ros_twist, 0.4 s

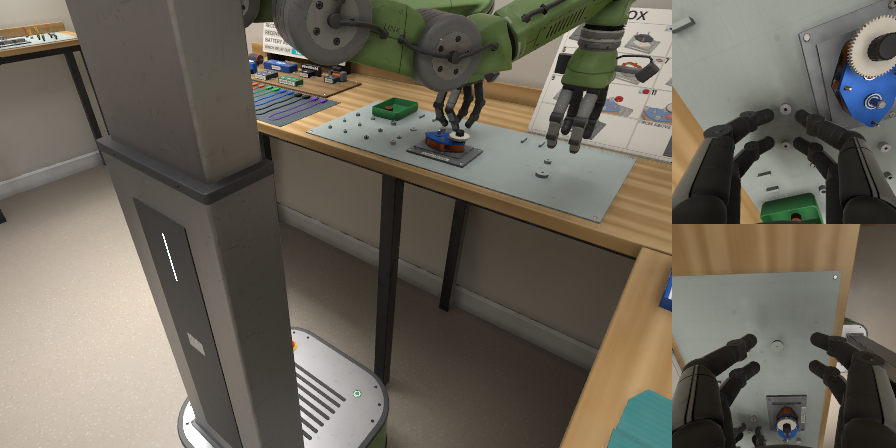R 411 -398 949, 0 0 -100, -100 2 0, 59, tips 18 -38 147, 18 38 146, -18 38 146, -18 -38 147. L 511 -138 892, 1 0 -100, -93 36 -1, 22, tips 18 19 147, 18 -19 147, -18 -19 147, -18 19 147. Base. Camera -403 -536 1246, 63 54 -55, 64 -77 -2

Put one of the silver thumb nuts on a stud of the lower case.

right_twist: {linear: {x: 0.000, y: 0.000, z: 0.000}, angular: {x: 0.00, y: 0.00, z: 0.00}}
right_gripper: {position: 0.059}
right_thumb: {thumb_x: 0.000, thumb_y: 0.000, thumb_z: 0.000}
right_index: {index_x: 0.000, index_y: 0.000, index_z: 0.000}
right_middle: {middle_x: 0.000, middle_y: 0.000, middle_z: 0.000}
right_ring: {ring_x: 0.000, ring_y: 0.000, ring_z: 0.000}
left_twist: {linear: {x: -0.001, y: 0.002, z: -0.021}, angular: {x: 0.01, y: 0.02, z: 0.02}}
left_gripper: {position: 0.023}
left_thumb: {thumb_x: 0.000, thumb_y: 0.000, thumb_z: 0.000}
left_index: {index_x: 0.000, index_y: 0.000, index_z: 0.000}
left_middle: {middle_x: 0.000, middle_y: 0.000, middle_z: 0.000}
left_ring: {ring_x: 0.000, ring_y: 0.000, ring_z: 0.000}
cmd_vel: {linear: {x: 0.000, y: 0.000}, angular: {z: 0.000}}
